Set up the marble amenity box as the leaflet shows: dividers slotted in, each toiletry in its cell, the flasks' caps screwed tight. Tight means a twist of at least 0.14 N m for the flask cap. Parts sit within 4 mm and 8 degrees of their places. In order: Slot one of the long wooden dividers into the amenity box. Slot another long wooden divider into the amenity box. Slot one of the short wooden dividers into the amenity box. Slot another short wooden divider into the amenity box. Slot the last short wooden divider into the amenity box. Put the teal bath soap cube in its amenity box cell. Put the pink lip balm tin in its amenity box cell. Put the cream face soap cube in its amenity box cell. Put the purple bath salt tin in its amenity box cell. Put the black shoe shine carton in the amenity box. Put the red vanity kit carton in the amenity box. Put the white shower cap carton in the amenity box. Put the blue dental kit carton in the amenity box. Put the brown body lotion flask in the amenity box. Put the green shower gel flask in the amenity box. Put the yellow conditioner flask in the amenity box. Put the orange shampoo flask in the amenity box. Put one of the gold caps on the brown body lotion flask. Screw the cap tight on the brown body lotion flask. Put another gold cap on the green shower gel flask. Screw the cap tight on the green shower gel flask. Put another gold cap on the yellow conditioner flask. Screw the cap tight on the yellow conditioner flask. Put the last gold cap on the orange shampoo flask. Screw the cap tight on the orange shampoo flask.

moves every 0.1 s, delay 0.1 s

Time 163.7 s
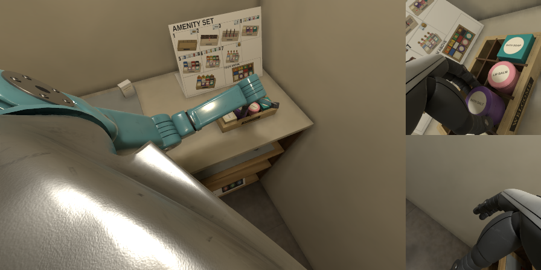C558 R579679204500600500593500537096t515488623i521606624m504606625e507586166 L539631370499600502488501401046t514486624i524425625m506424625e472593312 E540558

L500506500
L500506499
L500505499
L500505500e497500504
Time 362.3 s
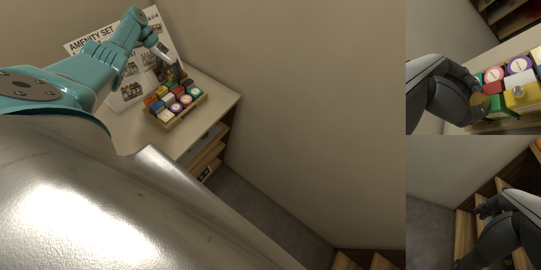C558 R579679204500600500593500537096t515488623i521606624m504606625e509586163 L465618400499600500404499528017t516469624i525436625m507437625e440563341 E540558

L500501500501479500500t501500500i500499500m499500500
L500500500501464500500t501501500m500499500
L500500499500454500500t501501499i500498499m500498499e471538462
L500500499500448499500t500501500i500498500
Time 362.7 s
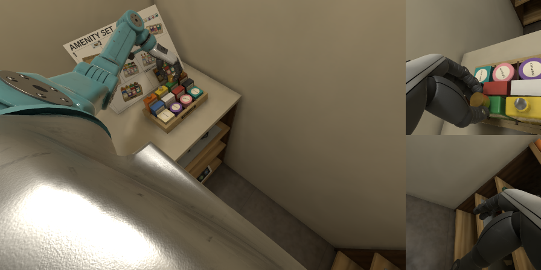C558 R579679204500600500593500537096t515488623i521606624m504606625e509586163 L466618400498600501401498484022t516471624i525435625m506435625e431575330 E540558

L500500500501444499500t501502499i500497500m500498499e487534460
L500500500501443499500m500498500
L501500500501443499500t500502500
L502500500501444499500t499502501m500499501e523526478
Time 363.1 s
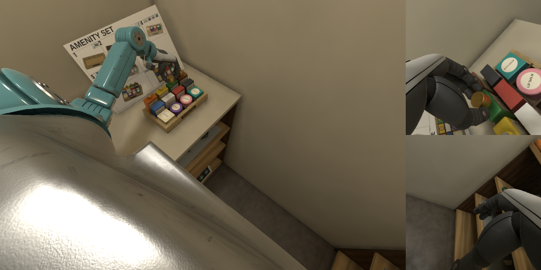C558 R579679204500600500593500537096t515488623i521606624m504606625e509586163 L465619400499600500444500417026t517473624i525432625m506433624e428588315 E540558

L502500500501444499500i499500501
L501500500500443500500m500499500
L501500500500443500500t499500500
L502500500500443500500
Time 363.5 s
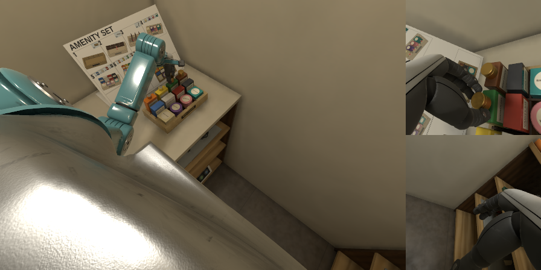C558 R579679204500600500593500537096t515488623i521606624m504606625e509586163 L465618400500600501521501402028t516475624i524432626m506432625e445595312 E540558

L502500500500443500500
L503500500500443501500
L503500500500443501500
L503499500499444501500
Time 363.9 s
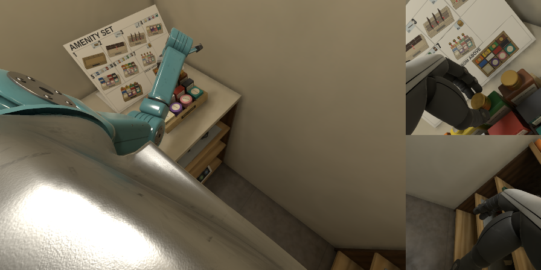C558 R579679204500600500593500537096t515488623i521606624m504606625e509586163 L465619400500600502586501449028t515475624i524432626m506431625e466591318 E540558

L503499499499456501500
L503498499499477501500
L501499499
L500499500500500500500
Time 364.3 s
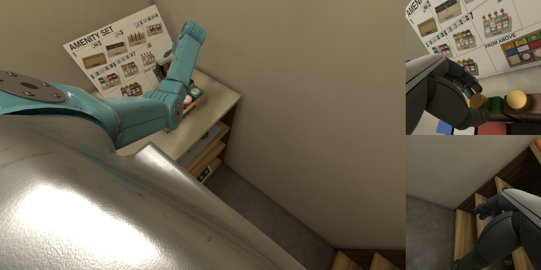C558 R579679204500600500593500537096t515488623i521606624m504606625e509586163 L466618399499600501599501487028t515475624i524432626m506431625e474582325 E540558

hold
hold
L501500500500502500500t500497500i500504500m500502501
L501500500500505500500t500495500i500506500m500504501
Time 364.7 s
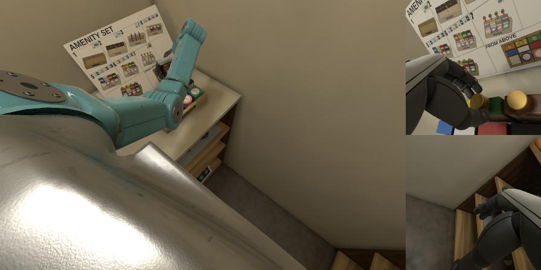C558 R579679204500600500593500537096t515488623i521606624m504606625e509586163 L466618399499600501599501486027t515474624i524433626m506432625e474583325 E540558

L501501500499511500500t500495500i500506500m500505500
L501501501499518500500t500498500m500505500
L500501500500532500500t501491497i499505498m500504498e477520483
L500501500500546500500t502481494i498509497m500507497
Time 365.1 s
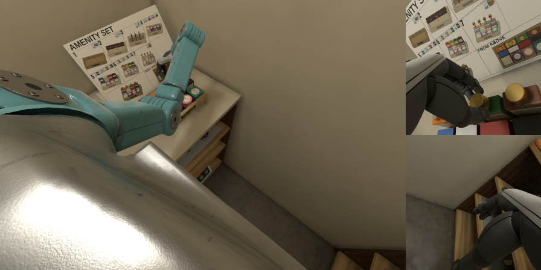C558 R579679204500600500593500537096t515488623i521606624m504606625e509586163 L466619400499600501591501459020t515472624i524437626m506436626e469588321 E540558

L500501499500553500500t502475491i498512496m499510495
L499500499500554500500i498513495
L499500500500554500500t502476491i498514495m499511495e450509486
L499500500499554500500
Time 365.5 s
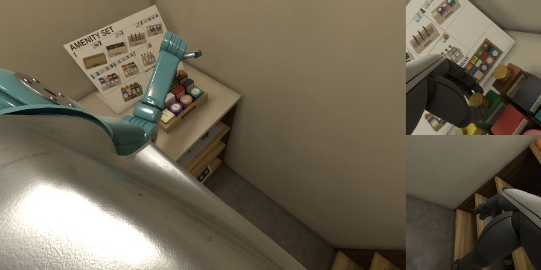C558 R579679204500600500593500537096t515488623i521606624m504606625e509586163 L466619399499600501537501407017t516469624i524437625m505437625e451595312 E540558

L499500500499554500500
L499500501499555499500
L499500501499555499500
L498500501499554499500
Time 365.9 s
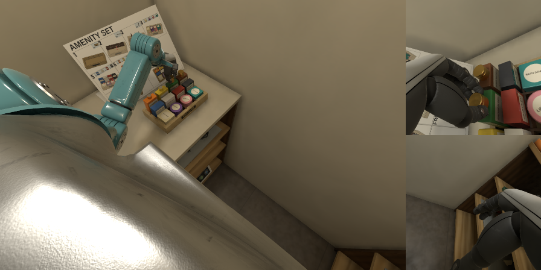C558 R579679204500600500593500537096t515488623i521606624m504606625e509586163 L466619399498600500460500408017t516469624i524437625m505437625e432591313 E540558

L498500501499554499500e480474523
L499499501499554499500
L499500502499554500500
L499500502499553500500
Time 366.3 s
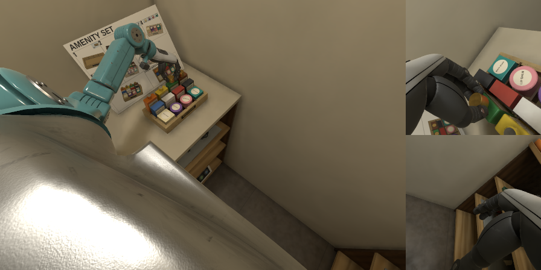C558 R579679204500600500593500537096t515488623i521606624m504606625e509586163 L466619399499600501407499462017t516469624i524437625m505437624e427579325 E540558

L499500501499548500500
L499500501500542500500t501476491m501510496
L499500501500535500500
L500499501500520500500
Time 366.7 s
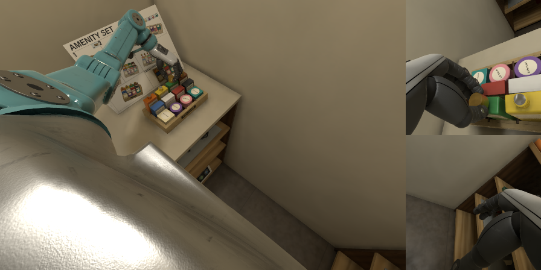C558 R579679204500600500593500537096t515488623i521606624m504606625e509586163 L466619400500600501403500523017t515469624i524437625m506437625e438565339 E540558

L500499500500507501500
L499500500500501501500
hold
Lt501478492m499510496
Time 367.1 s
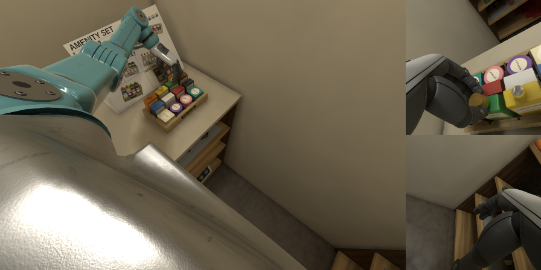C558 R579679204500600500593500537096t515488623i521606624m504606625e509586163 L466619400500600501404499529017t515469624i524437625m507436625e441562341 E540558

Lt501485496i498509498m500506498
L500499500500498500500t500493498i499504499m500503499
L500500500500496500500t501500500i500500499m501500500
L500501501500484500500t501500500i500499500m500499500
L500500501500469500500t500501500i500498500m500499500
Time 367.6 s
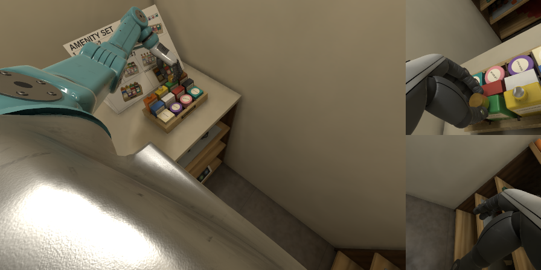C558 R579679204500600500593500537096t515488623i521606624m504606625e509586163 L466619400500600501403499524020t515471624i524436625m507435625e438566339 E540558

L499500499500459500500t500501499i500498500m500498499
L500500499501451500500t500503500i500497500m500497500e472535460
L501500500501446499500t500503500i500497500m500497500
L501499500501444499500t500502500i500498500m500499500e491531463
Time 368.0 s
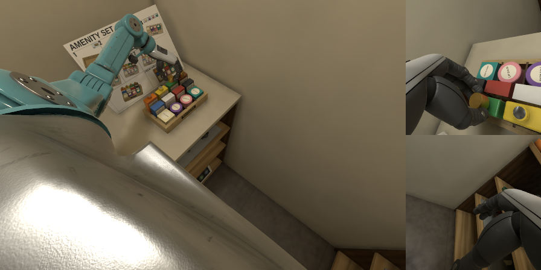C558 R579679204500600500593500537096t515488623i521606624m504606625e509586163 L466619400498600501407498463025t515473624i524433625m507433625e426580323 E540558

L500499500501444499500
L501499500501443499500
L501499500501443499500e529524483
L501500500500443499500
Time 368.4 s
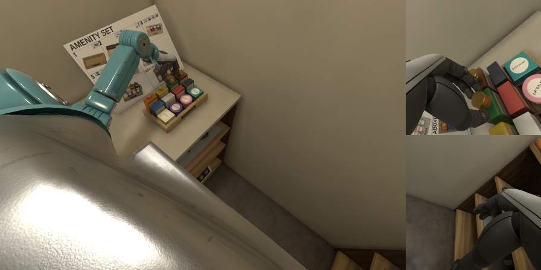C558 R579679204500600500593500537096t515488623i521606624m504606625e509586163 L466619400499600501463500407028t514475624i524432625m507432625e431590313 E540558

L501500500500443499500m500499500
L502500500500443500500i499500500
L502500500500443501500
L503499500500443501500t501500501
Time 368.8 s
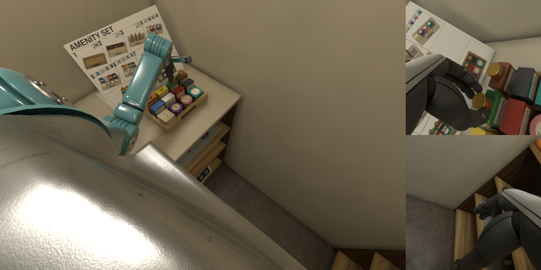C558 R579679204500600500593500537096t515488623i521606624m504606625e509586163 L465619400501600501542501409028t514475624i524432625m507431625e451594314 E540558

L503499500500444501500
L503499500500444500500
L502499500499449500500
L502499499499468501500
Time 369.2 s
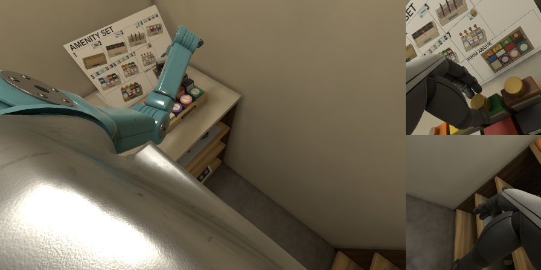C558 R579679204500600500593500537096t515488623i521606624m504606625e509586163 L465619400500600502595500468029t515475625i523432625m507431625e470585324 E540558

L502499499499488501500
hold
hold
Lt500498499
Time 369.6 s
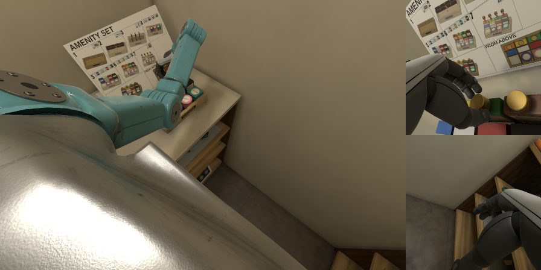C558 R579679204500600500593500537096t515488623i521606624m504606625e509586164 L466619400499600501599501486029t515475625i523432625m507431625e472583326 E540558

L501500500500502500500t500493499i500505500m500504500
L501500500500505500500t500494500
L502500500500511500500i500505500m500504500
L502501500500518500500t500502500i500500499m500504500e486513490
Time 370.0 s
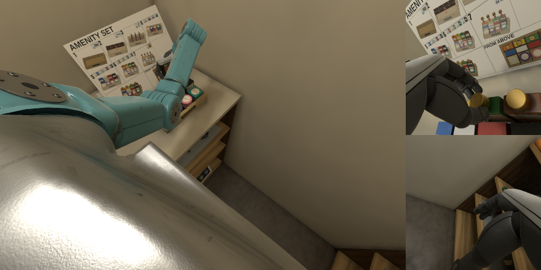C558 R579679204500600500593500537096t515488623i521606624m504606625e509586163 L466619400499600501598501481021t515471625i524435626m507434625e471584324 E540558

L500501500500532500500t500494498i500503499m500502499
L499501499499546500500t501484495i499508498m499505498
L500501499499553500500t502475491i498512496m499508496
L500500500500554500500t502475491i498513496m499510496
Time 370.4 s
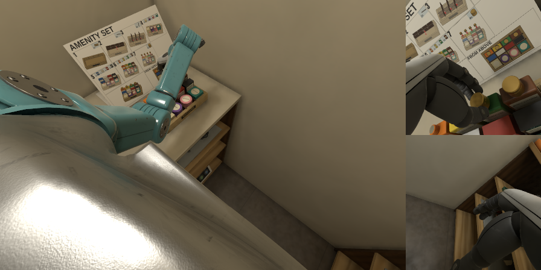C558 R579679204500600500593500537096t515488623i521606624m504606625e509586163 L466619399499600500576501435019t516469624i524436625m506436625e458593316 E540558

L499500500500554500500e450507485
L499500500500554500500
L499500500499554500500i498513496
L499500500499554500500
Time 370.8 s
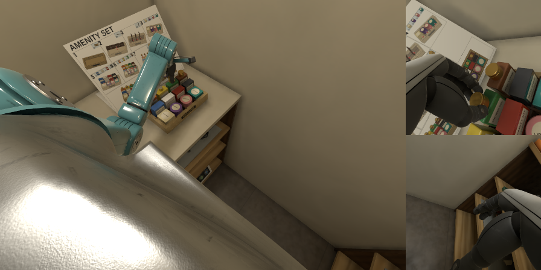C558 R579679204500600500593500537096t515488623i521606624m504606625e509586163 L466619399498600501509501400017t516468624i524436625m506436624e438593312 E540558

L499500501499554499500
L499500501499555499500
L498500501499554499500
L498500501499554499500e495473529
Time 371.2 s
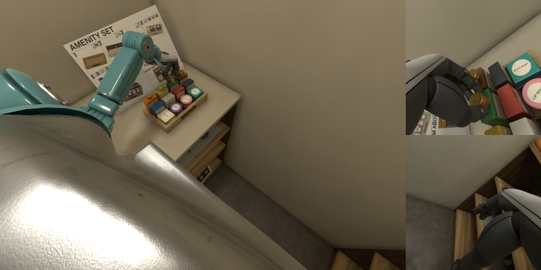C558 R579679204500600500593500537096t515488623i521606624m504606625e509586163 L466619399498600501436499424017t516468624i524436625m505436624e425584318 E540558

L499500502499554499500
L500500502499553500500
L499500502499548500500
L499500501500542500500
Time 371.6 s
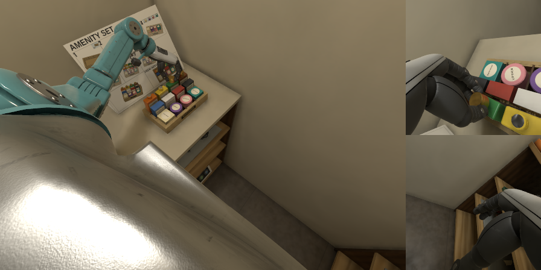C558 R579679204500600500593500537096t515488623i521606624m504606625e509586163 L466619400499600501401499489017t516468624i524436625m505436624e431571333 E540558

L500500500500535500500
L500500500500521501500
Lt501476491
hold
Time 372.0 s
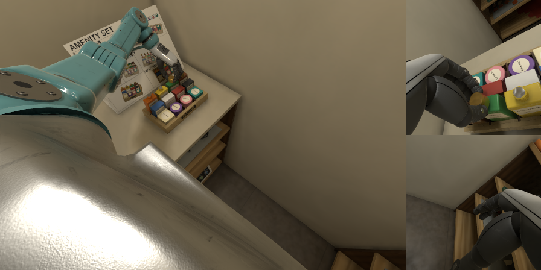C558 R579679204500600500593500537096t515488623i521606624m504606625e509586163 L466619400500600500404500529017t516468624i524436625m505436624e441562341 E540558

hold
Lt500484495i499510497m501506498
Lt500485495
L500500500500499500500t500492498i499504499m500503499
